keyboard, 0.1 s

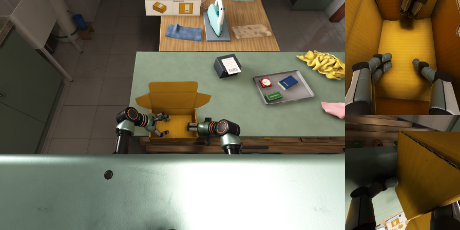R 112 766 281, -46 81 36, -89 -43 -17, 16, tips 0 -16 127, 12 18 130, -12 15 130. L -32 756 278, 65 75 11, 2 13 -99, 44, tips 0 30 145, 12 -30 146, -12 -30 147. Base. Head 0 66. Camera 1629, 0 91 41, 100 0 0

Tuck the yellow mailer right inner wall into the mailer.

R> f1 x15 thumb 0 -2 1 middle 0 1 1 L> z9
